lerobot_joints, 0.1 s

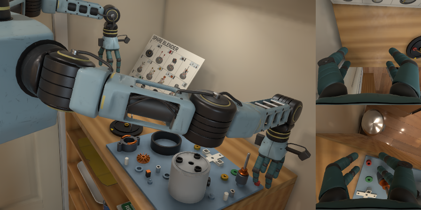R joints 73 55 -78 48 -99 82 -9, 541 -523 52, 0 -5 -100, -100 -3 0, 44, tips 19 -30 131, 19 30 131, -19 30 131, -19 -30 131. L joints 105 34 -112 68 -73 82 -77, 584 233 160, 0 0 -100, -31 -95 0, 91, tips 18 53 131, 19 -54 131, -19 -53 131, -19 53 131. Torso joints 757. Base. Camera -208 -672 577, 71 55 -44, 65 -75 10
{"right_j1.pos": 73.2, "right_j2.pos": 55.0, "right_j3.pos": -78.2, "right_j4.pos": 47.9, "right_j5.pos": -98.5, "right_j6.pos": 81.6, "right_j7.pos": -8.7, "right_grip.pos": 39, "right_thumb_x.pos": 18.6, "right_thumb_y.pos": -29.7, "right_thumb_z.pos": 130.9, "right_index_x.pos": 18.6, "right_index_y.pos": 30.2, "right_index_z.pos": 131.0, "right_middle_x.pos": -18.6, "right_middle_y.pos": 29.8, "right_middle_z.pos": 131.1, "right_ring_x.pos": -18.6, "right_ring_y.pos": -29.7, "right_ring_z.pos": 131.1, "left_j1.pos": 104.7, "left_j2.pos": 33.5, "left_j3.pos": -112.2, "left_j4.pos": 67.9, "left_j5.pos": -73.0, "left_j6.pos": 81.9, "left_j7.pos": -77.3, "left_grip.pos": 81, "left_thumb_x.pos": 18.3, "left_thumb_y.pos": 53.3, "left_thumb_z.pos": 131.1, "left_index_x.pos": 18.6, "left_index_y.pos": -53.6, "left_index_z.pos": 131.5, "left_middle_x.pos": -18.6, "left_middle_y.pos": -53.0, "left_middle_z.pos": 131.2, "left_ring_x.pos": -18.6, "left_ring_y.pos": 53.2, "left_ring_z.pos": 131.2, "t1.pos": 757.0, "forward.pos": 0.0, "left.pos": 0.0, "turn_left.pos": 0.0}

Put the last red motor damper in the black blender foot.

{"right_j1.pos": 73.2, "right_j2.pos": 55.1, "right_j3.pos": -78.2, "right_j4.pos": 48.3, "right_j5.pos": -98.5, "right_j6.pos": 81.7, "right_j7.pos": -8.4, "right_grip.pos": 39, "right_thumb_x.pos": 18.6, "right_thumb_y.pos": -29.4, "right_thumb_z.pos": 131.6, "right_index_x.pos": 18.6, "right_index_y.pos": 29.7, "right_index_z.pos": 130.7, "right_middle_x.pos": -18.6, "right_middle_y.pos": 29.3, "right_middle_z.pos": 131.5, "right_ring_x.pos": -18.6, "right_ring_y.pos": -29.4, "right_ring_z.pos": 131.5, "left_j1.pos": 104.8, "left_j2.pos": 33.6, "left_j3.pos": -112.2, "left_j4.pos": 67.9, "left_j5.pos": -73.0, "left_j6.pos": 81.9, "left_j7.pos": -77.3, "left_grip.pos": 81, "left_thumb_x.pos": 18.3, "left_thumb_y.pos": 53.3, "left_thumb_z.pos": 131.1, "left_index_x.pos": 18.6, "left_index_y.pos": -53.6, "left_index_z.pos": 131.4, "left_middle_x.pos": -18.6, "left_middle_y.pos": -52.7, "left_middle_z.pos": 131.6, "left_ring_x.pos": -18.6, "left_ring_y.pos": 52.9, "left_ring_z.pos": 131.5, "t1.pos": 757.0, "forward.pos": 0.1, "left.pos": 0.0, "turn_left.pos": 0.0}
